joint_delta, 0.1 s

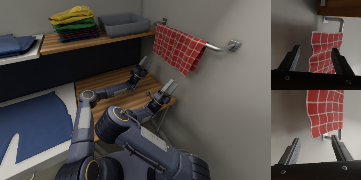R joints -68 81 -61 121 -91 90 75, 443 -210 1015, 41 -58 70, -31 64 71, 60. L joints 10 83 53 64 99 58 -80, 683 -89 1017, 44 -57 70, -31 63 71, 60. Torso joints 369. Base. Head 0 47. Camera 53 1 1383, 68 0 -73, 0 -100 0

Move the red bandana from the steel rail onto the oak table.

R504494491497491495500500 L491500501488501495505500 B500500500
